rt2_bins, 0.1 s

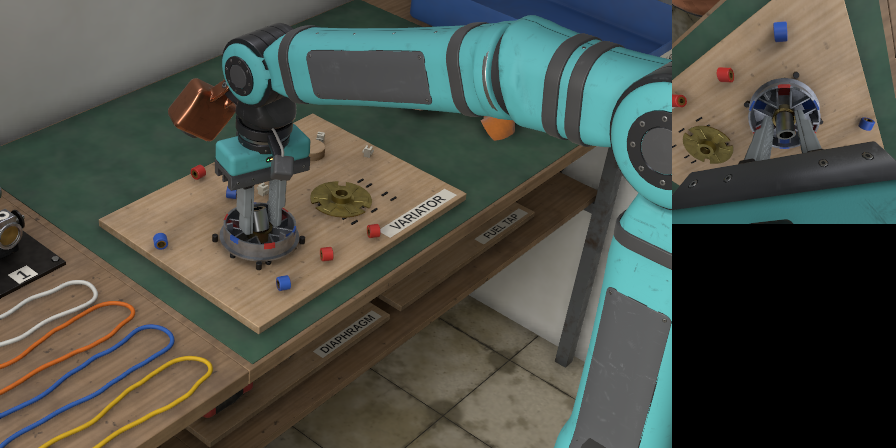R 594 -48 48, 0 0 -100, 34 94 0, 31. Camera -175 846 893, 48 -66 -58, -78 -63 7

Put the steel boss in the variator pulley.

0 127 127 134 128 128 127 184
